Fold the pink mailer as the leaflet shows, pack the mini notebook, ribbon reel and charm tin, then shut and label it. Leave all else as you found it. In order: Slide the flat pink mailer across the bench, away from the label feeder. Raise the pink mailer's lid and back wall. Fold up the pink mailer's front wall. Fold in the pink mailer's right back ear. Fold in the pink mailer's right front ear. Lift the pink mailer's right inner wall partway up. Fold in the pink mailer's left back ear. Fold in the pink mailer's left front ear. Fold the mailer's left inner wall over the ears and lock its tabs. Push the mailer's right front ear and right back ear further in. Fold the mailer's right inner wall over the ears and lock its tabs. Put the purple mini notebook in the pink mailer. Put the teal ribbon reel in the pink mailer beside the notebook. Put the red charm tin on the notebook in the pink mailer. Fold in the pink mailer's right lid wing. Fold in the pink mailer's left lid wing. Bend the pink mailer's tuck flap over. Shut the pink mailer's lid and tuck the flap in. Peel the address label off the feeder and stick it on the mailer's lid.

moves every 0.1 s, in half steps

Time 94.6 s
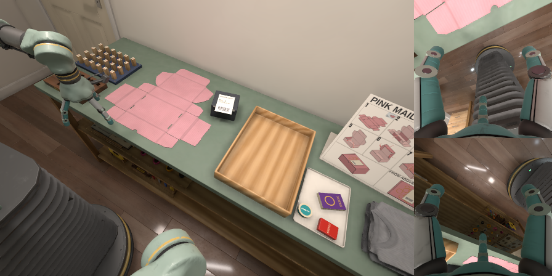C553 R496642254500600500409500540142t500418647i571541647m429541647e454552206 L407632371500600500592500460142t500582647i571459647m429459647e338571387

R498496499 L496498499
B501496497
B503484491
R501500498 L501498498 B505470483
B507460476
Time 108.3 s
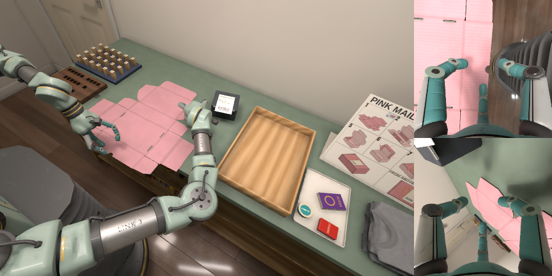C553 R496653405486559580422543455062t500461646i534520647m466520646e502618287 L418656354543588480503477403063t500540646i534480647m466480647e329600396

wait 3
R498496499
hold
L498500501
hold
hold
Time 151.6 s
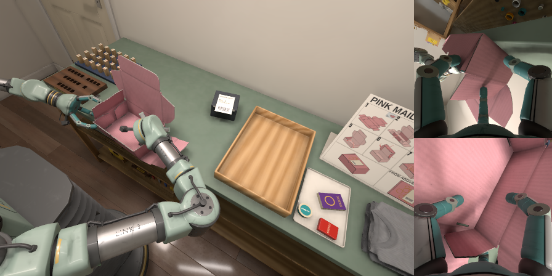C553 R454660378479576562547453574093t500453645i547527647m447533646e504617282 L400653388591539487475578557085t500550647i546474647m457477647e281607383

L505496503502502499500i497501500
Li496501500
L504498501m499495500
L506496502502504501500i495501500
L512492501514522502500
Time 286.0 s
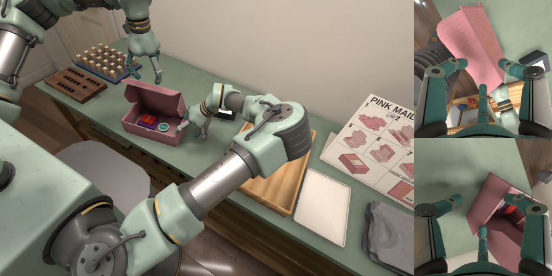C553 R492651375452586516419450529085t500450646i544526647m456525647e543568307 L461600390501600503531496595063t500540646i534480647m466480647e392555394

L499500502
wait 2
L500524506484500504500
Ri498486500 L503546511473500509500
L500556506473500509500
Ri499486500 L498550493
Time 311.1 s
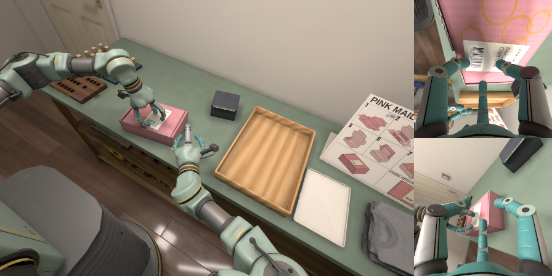C553 R495633353493518598505598482056t500463647i531518647m469518647e535592244 L459642382532595499480507598062t500541647i539480648m471483647e371596379

R507462452e502498438 L410388511t500511499i513491498
R508460446 L382394514t500501500i497499499
R510458447 L365410518i490504500
R509462449 L360426521
R508464453 L364442520i496502500
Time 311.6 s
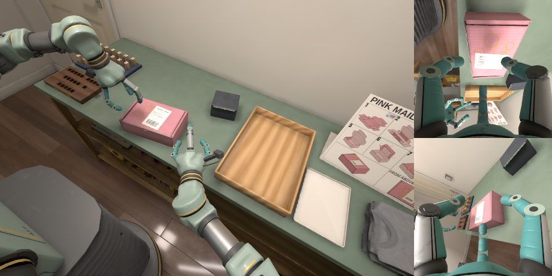C553 R498626343494518598505598482073t500455647i539522646m462522647e535590230 L436624385533595500480507598075t500546647i541477646m462478647e351585381

R509468459e495498441 L377456517
R507474467e494506453 L404468512
R504482478 L438480506
hold
hold
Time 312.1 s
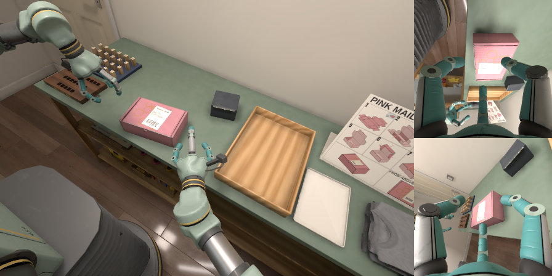C553 R499622338493518598505598482073t500455647i539522646m462522647e534590221 L421619387532595499480507598074t500545647i540478646m461478647e335583379

hold
hold
hold
hold
hold
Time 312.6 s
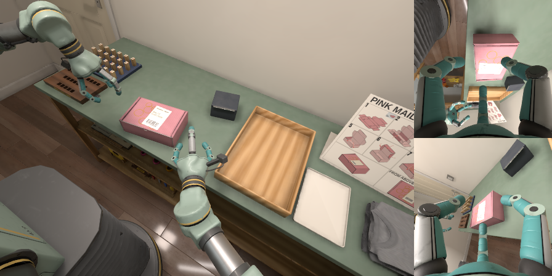C553 R499622338493518598505598482073t500455647i539522646m462522647e534590220 L421619387532595499480508598074t500545647i540478646m461478647e335582379

R499498498 L496498499
hold
hold
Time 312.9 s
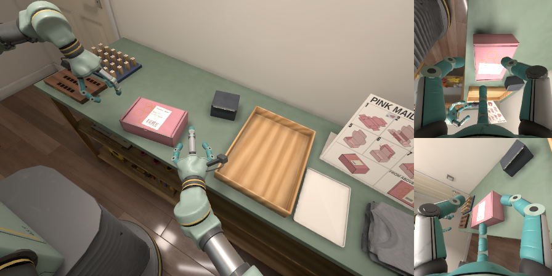C553 R499622338493518598505598482073t500455647i539522646m462522647e534591220 L421619387532595499480507598074t500545647i540478646m461478647e335582379

hold
hold
hold
L498498499
done
